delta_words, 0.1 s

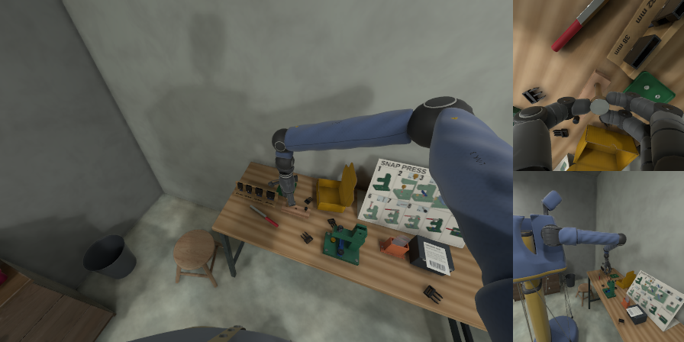R 160 787 599, 18 98 3, -14 0 99, 17, tips 0 -22 159, 15 21 161, -15 14 159. Base. Camera 882, 0 70 71, 100 0 0

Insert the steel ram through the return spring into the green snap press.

R up 14 near 1 tipaway 0 close 14t500506497i500492497m500497499 B500500500
